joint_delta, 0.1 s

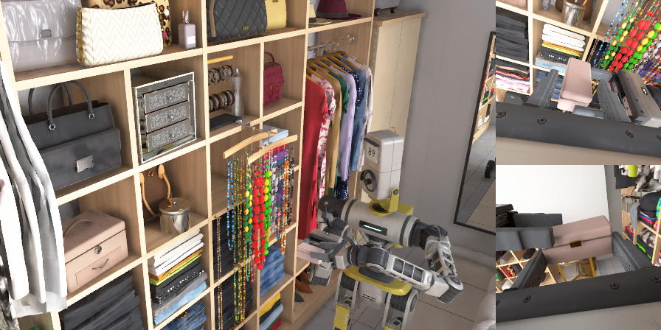R joints 38 -11 -31 131 151 87 15, 488 -67 1278, 100 2 -4, 2 -100 -1, 89. L joints 87 28 -59 80 -50 57 -39, 503 -36 1312, 0 -97 -23, -100 -2 6, 58. Torso joints 476. Camera 1757 600 2200, -74 -55 -38, -60 80 0

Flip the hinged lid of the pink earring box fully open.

R500500500500500500500471 L477512510532489469471499
